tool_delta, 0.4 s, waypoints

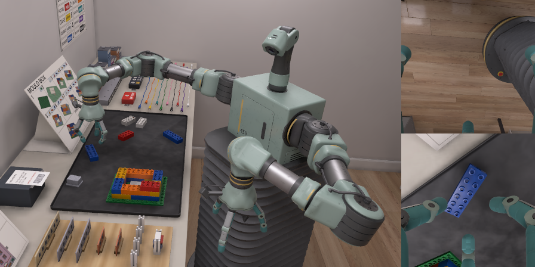R -359 759 1298, 1 100 0, 89 -1 45, 60, tips 0 -38 146, 33 19 147, -33 19 147. L 143 710 783, 0 100 0, -56 0 83, 142, tips 0 82 147, 71 -41 147, -71 -41 147. Base. Camera 843, 4 48 88, 100 -8 0

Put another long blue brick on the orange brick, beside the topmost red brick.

R504498557501501501499t500500500i500500500m500500500 L500500500500500500500 B500500500
